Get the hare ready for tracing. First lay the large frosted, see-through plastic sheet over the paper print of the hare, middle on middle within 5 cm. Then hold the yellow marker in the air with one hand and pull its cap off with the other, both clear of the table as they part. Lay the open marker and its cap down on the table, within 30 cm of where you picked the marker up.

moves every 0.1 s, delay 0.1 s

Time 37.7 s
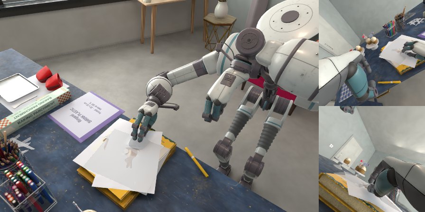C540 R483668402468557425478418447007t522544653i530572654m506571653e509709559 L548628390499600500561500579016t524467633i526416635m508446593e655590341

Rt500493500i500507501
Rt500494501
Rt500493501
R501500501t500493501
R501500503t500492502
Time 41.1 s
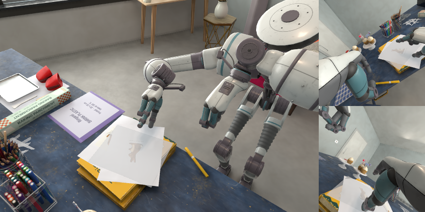C540 R490654405476571434471429435068t521497653i521616657m508554593e495685562 L546636388498600503567499574016t524467633i526416635m508446593e657595338

R516502446498495495500t500511500i500497498e493528433 L491554482506514505500
R518502444498495495500t500510499i500496499e496526432 L491555482507514505500
R518502443498495495500t500510494i500493500e500523433 L491555482506514505500
R516502447497496495500t502511487i500490496e503519440 L491549484505512505500
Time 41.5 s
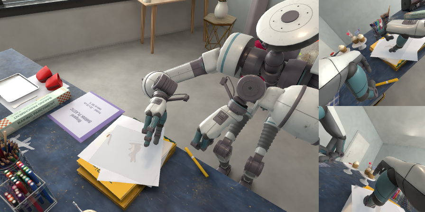C540 R497655383485571431471430435052t521510653i521610655m508554593e492697536 L542658381494599511579498561016t524467633i526416635m508446593e664614332

R514502453497496495500t502510483i501489490e505515448 L493541487504509504500
R510501466498497496500t502506488i502490485e505510463 L496525493503505503500
R506500479t501506492i503491485 L498510498
R502500492499499499500t500507496i502492490
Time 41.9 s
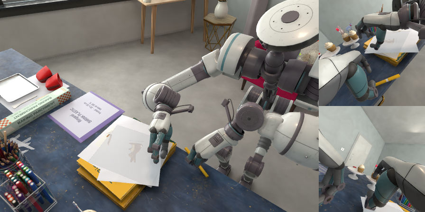C540 R502655366493570429470431435032t524522636i523595642m508554593e493702515 L540672377492598517586498551016t524467633i526416635m508446593e670628329

Rt500507498i502491496
Rt500501499i501497499 L500500500
Ri500496500
R500500500t500499500i500498500
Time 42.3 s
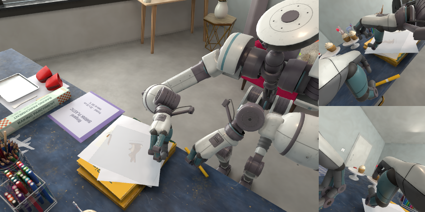C540 R503655365494569428470430435022t524528633i525587635m508554593e494703512 L540672377491598517586499551016t524467633i526416635m508446593e671628329

R500500500t500503500 L500500500
Rt500501500
L501504500
Rt500502500 L502512500
Ri500498499 L503522500
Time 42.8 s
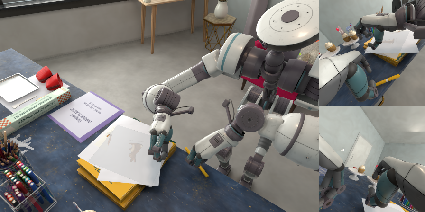C540 R503655365494569428470430435020t524529633i525585635m508554593e494703512 L540673377491598517586499551016t524467633i526416635m508446593e671629329

Rt500500501i500499500 L504530499
Rt500501500i500501500 L504531500e505515499
Rt500501500i500501500 L503526500e502512500
L501518500t500497500i500502500e501508500
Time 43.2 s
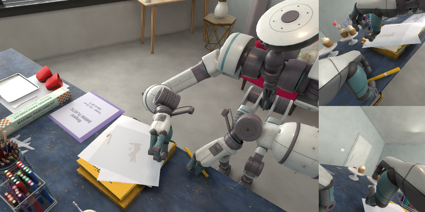C540 R503656365494569428470430435018t524531634i525585635m508554593e494703512 L541684377491598517586499551016t524467633i526416635m508446593e673634329

L500511500t500498500i500501500
L500507500t501490497i502509497m500500497
Lt500499500i500502500m500500499
Lt500498500i500503500
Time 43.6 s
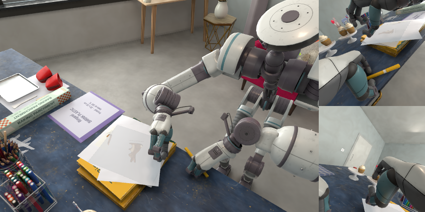C540 R503655365494569428470430435018t524532633i526585635m508554593e494703512 L541688377491598517586499551008t525462632i527421633m508446591e673637329

Lt501490496i502510496m500500498
Lt502480491i504519491m500500496
Lt502480491i503518491
Lt502482492i503517492m500500496
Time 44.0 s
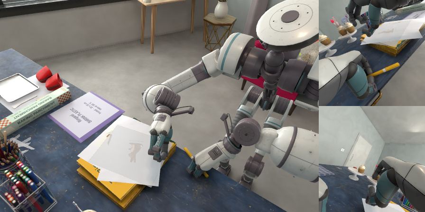C540 R503656365494569428470430435018t524532633i526585635m508554593e494703512 L541688377491598517586499551000t526454629i529429631m509446589e673637329

Lm500500496
L500497500t501487494i503514493m500500496
L500493499t501487493i503514492m500500496
L501486497t501486492i503514491m500500496
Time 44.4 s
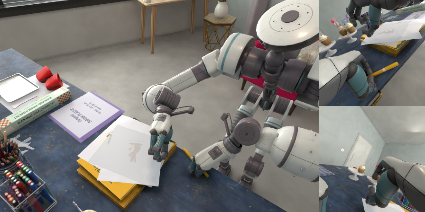C540 R503655365494569428470430435018t524532633i526585635m508554593e494703512 L541687377491598517586499551000t526453630i529429633m509446584e673637329

L502479495500499500500t501489494i500511493m500500496
L505475490501495500500t501493496i500508495m500500496
L507475485501491499500t500495497i500506496m500499497
L510477479501486498500
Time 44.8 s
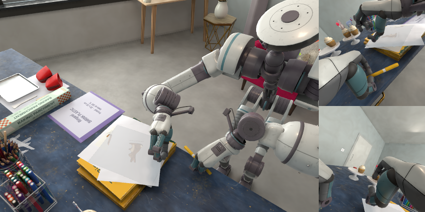C540 R503655365494569428470430435018t524532633i526585635m508554593e494703512 L543679374490598517583499555000t525454631i528429633m509445579e674633329

L511479476501482498500t501488496i502512495e507483501
L512479473502480498500e509483501
L512480473502479498500t502485494i503515493m500500501e507485501
R506501498 L512480472501479498500t502482490i503518489e505487501
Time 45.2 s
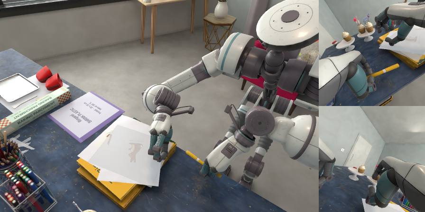C540 R503655365494569428470430435018t524532633i526585635m508554593e494703512 L547670364488598517567495574000t525453632i528429634m509444578e678627329

R514502494 L512480472501479498500t502480488i503521486e503484502
R528505489 L512480472501479498500t503477486i502523484e502484502
R539506485 L512481473501480498500t504475484i504525482
R541507485 L510484478501484498500
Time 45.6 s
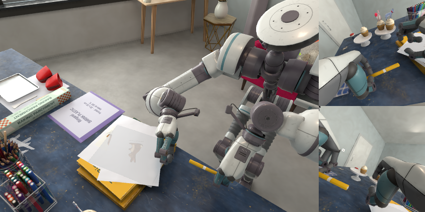C540 R510657362495569428470430435018t524532633i526585635m508554593e495706508 L552662353485598516543492590000t525453632i528429634m509444579e680622330

R534505488 L508488483501488498500
R520503493 L504493491500492498500
L501497497t504479487i505521485m500499498
Lt503483490i504518488m500499497
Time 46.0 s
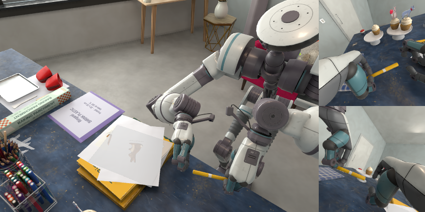C540 R521658358494569428469430435018t524532633i526585635m508554593e501712499 L555658347485598515528490595000t525453632i527430634m509444579e680619330

Lt502486493i503515491
Lt501490495i502511493
R502500499500499500500 Lt501490495m500500501
R507499497500497499500 L500500500
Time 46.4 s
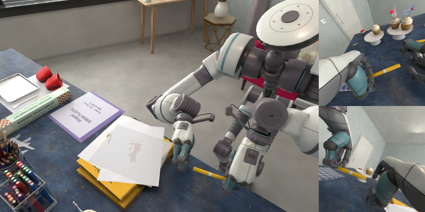C540 R521658358494569428470430435018t524532633i526585635m508554593e501711498 L555658347485598514528490595000t525453632i528429635m509444576e680618330

R514498493499495498500
R524498490499495498500
R528499489t500503500i500498500e507503482
R525499492500498499500t500505500i500496501e506502483 Lt502490495m500501501
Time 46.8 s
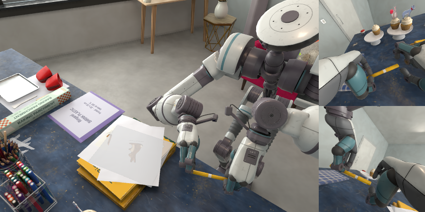C540 R529658355500569427472430434018t524532633i526585635m508554593e502712495 L555658347485598514528490595000t525453632i527429635m509443577e680618330

R518499495i500496501
Rt501504498i501496498m500500499
Rt500497500i500499500m501500500
Rt499500500i500499500m500500501
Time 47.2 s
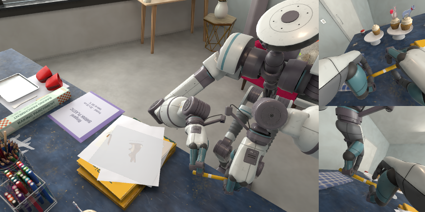C540 R534657353501569427472430434010t525537632i526580634m508554592e504713490 L555658347485598514528490595000t525453632i527429635m509444578e680618330

Rt499501501i500497501m500500501 L500500500
Rt500503500i501495500
R500500500t500504500i500495500
Ri500495500
Rt500503500i500495500
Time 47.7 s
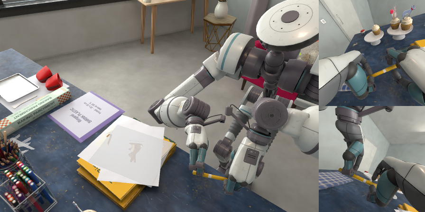C540 R534657353501569427472430434007t524538633i527576635m509554593e504713490 L555658347485598514528490595000t525453632i527429635m509444578e680618330

Rt500503500i501495500
Rt500503500i501495500
Rt500504500i501495500
Rt500504500i500495500
